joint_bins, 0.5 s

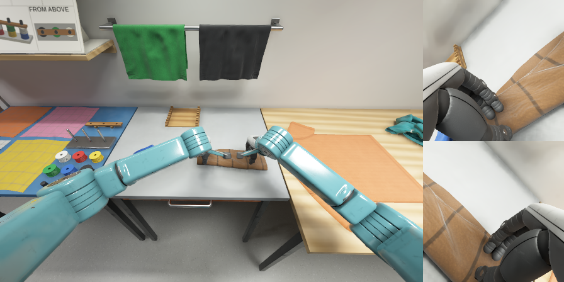R joints 50 26 -47 98 18 -81 47, 586 -151 792, 1 -1 -100, 100 -1 1, 20, tips 15 29 124, 21 64 125, 4 64 125. L joints 66 13 -70 86 21 -80 65, 587 25 791, 2 0 -100, -100 1 -2, 20, tips 15 -29 125, 21 -64 125, 4 -64 125. Torso joints 234. Base. Head 0 45. Camera 180 0 1290, 71 0 -71, 0 -100 0

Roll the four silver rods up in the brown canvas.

135 122 129 111 130 135 122 54 128 128 128 128 129 128 128 128 128 132 123 131 111 131 137 121 55 128 128 128 128 128 128 128 128 128 128 128 128 128 128 128
